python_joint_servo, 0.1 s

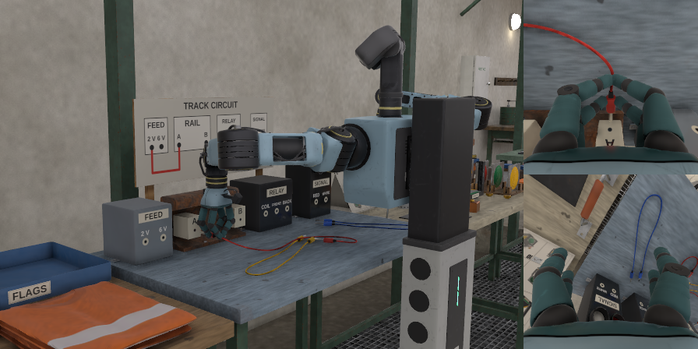R joints 53 111 -34 127 112 -98 -101, 303 -399 219, 0 0 -100, -58 82 0, 112, tips 19 -66 131, 19 66 131, -19 66 131, -19 -66 131. L joints 114 81 -122 121 89 -81 -50, 391 333 65, 1 0 -100, 0 100 0, 0, tips 19 7 127, 19 -3 126, -19 -11 129, -19 12 129. Torso joints 649. Base. Camera -777 1434 467, 67 -73 -14, -74 -67 0
right.servo_j([0.927, 1.939, -0.600, 2.225, 1.963, -1.711, -1.765])
right.gripper.move(0.112)
right.move_thumb(0.019, -0.066, 0.131)
right.move_index(0.019, 0.066, 0.131)
right.move_middle(-0.019, 0.066, 0.131)
right.move_ring(-0.019, -0.066, 0.131)
left.servo_j([1.995, 1.412, -2.125, 2.119, 1.551, -1.410, -0.881])
left.gripper.move(0.000)
left.move_thumb(0.019, 0.007, 0.127)
left.move_index(0.019, -0.003, 0.126)
left.move_middle(-0.019, -0.011, 0.129)
left.move_ring(-0.019, 0.012, 0.129)
torso.move(0.649)
base.move(0.000, 0.000, 0.000)

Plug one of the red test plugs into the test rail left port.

left.move_thumb(0.019, -0.015, 0.114)
left.move_index(0.019, 0.028, 0.101)
left.move_middle(-0.019, 0.029, 0.099)
left.move_ring(-0.019, -0.028, 0.099)
